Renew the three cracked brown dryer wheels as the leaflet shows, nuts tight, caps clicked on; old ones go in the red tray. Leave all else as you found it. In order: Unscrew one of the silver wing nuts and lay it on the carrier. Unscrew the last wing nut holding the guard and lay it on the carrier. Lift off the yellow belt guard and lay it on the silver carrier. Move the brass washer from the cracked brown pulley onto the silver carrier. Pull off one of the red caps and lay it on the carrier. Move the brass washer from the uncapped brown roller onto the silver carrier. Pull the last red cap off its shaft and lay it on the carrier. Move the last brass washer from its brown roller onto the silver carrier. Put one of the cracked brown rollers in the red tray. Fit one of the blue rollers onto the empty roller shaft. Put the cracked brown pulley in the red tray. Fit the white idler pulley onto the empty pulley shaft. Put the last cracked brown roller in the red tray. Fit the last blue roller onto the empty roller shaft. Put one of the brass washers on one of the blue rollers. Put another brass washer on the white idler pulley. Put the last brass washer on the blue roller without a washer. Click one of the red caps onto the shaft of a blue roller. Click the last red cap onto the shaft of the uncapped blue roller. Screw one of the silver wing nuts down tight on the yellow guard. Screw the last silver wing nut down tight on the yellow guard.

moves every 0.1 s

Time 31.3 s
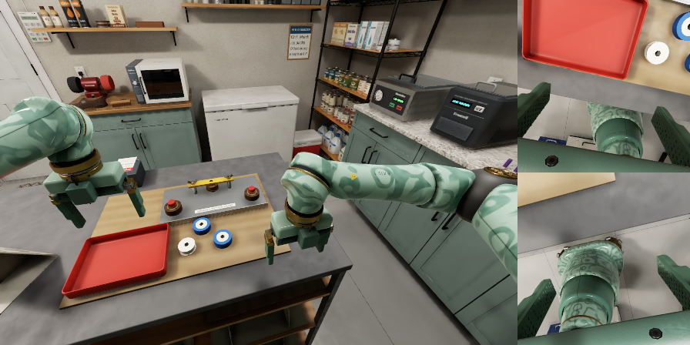C537 R522609319500600499597500525110e595560314 L421591328500600500597501526110e385549267 E485536

hold
B501499498
B503498494
R501500500 B506496488
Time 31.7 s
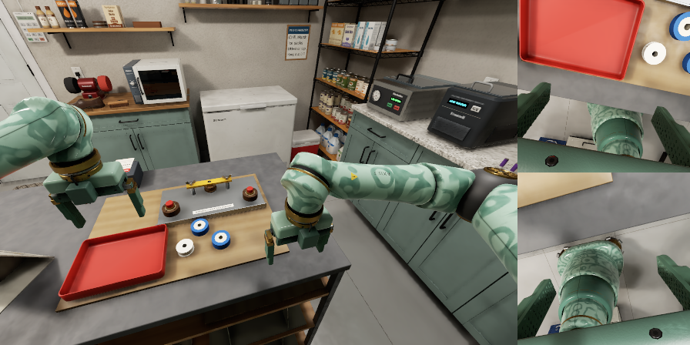C537 R522609319500600499597500525110e594560314 L421591328500600500597500526110e385549267 E485536

B510493482
B513491477
L501499500 B516489471
B518487466
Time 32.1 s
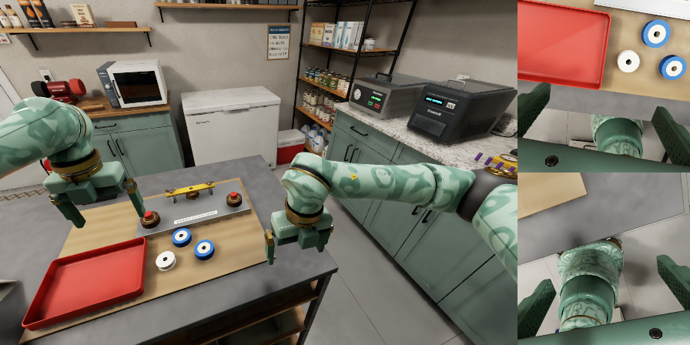C537 R522609319500600499597500525110e595560314 L421591328500600500597500526110e386549267 E485536

B520485463
B522483459
B523482456
B524482454
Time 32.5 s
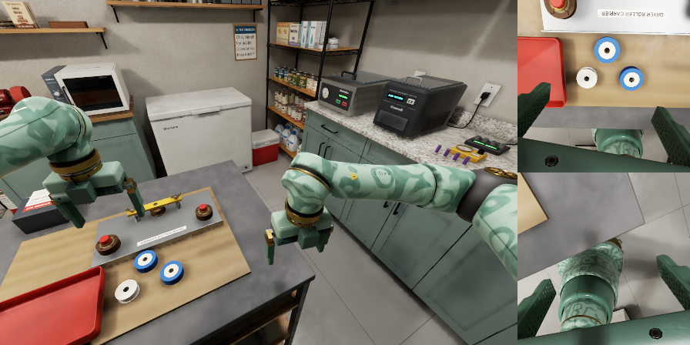C537 R522610319500600499597500525110e593560313 L421591328500600500597501526110e384549263 E485536

B525481452
B525481452
B526481452
B525481454
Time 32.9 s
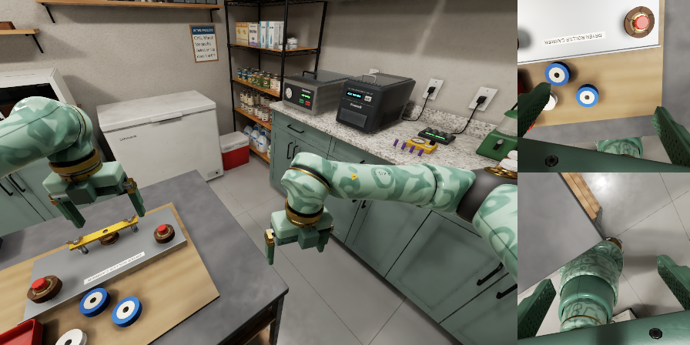C537 R522610319500600499597500525110e593560313 L421591328500600500597501526110e384549263 E485536

B524482456
B522484459
B520485461
B518486466
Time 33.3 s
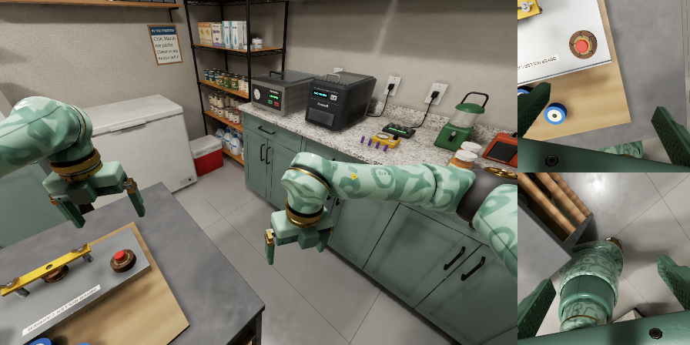C537 R522610319500600499597500525110e593560313 L421591328500600499597501526110e384549264 E485536

B516488470
B513491475
B510493481
B507495488
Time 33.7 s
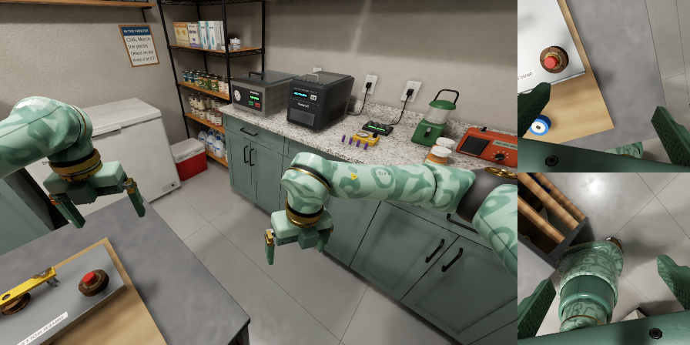C537 R522610319500600499597500525110e594560313 L421591328499600499597501526110e385549266 E485536

B504497493
hold
hold
hold
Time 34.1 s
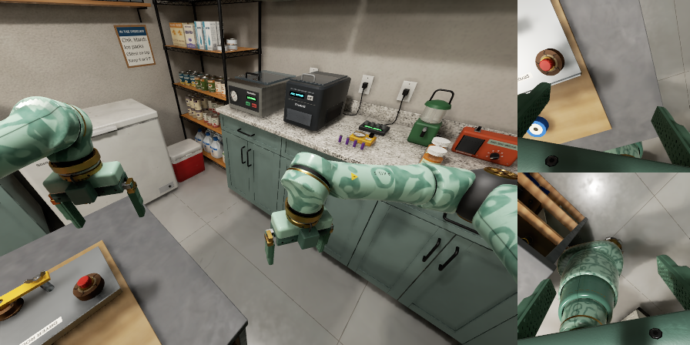C537 R522610319500600499597500525110e595560314 L421591328500600500597501526110e385549267 E485536

E507501
E526502
E555504
E587507
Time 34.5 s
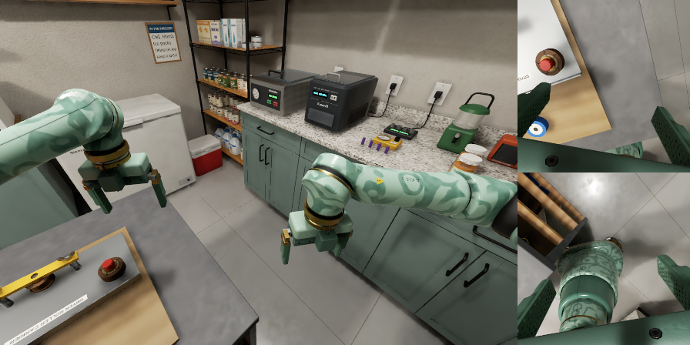C537 R535609315500600499599500511110e606560300 L435591339499600500599501512110e392549283 E493537

E616509
E638511
E651512
E654512
